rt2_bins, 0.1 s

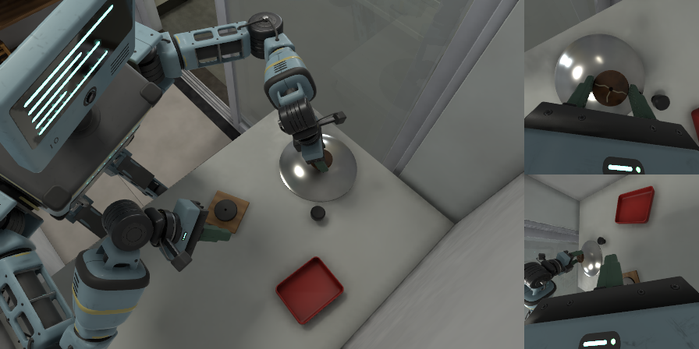R 505 -30 228, 55 48 -68, 3 -83 -56, 0. L 581 322 90, 33 21 -92, 53 -85 -1, 62. Base. Camera 706 -202 976, -24 40 -89, 87 50 -1

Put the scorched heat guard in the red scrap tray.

0 128 128 128 128 128 128 255 136 109 128 126 129 114 134 128 128 128
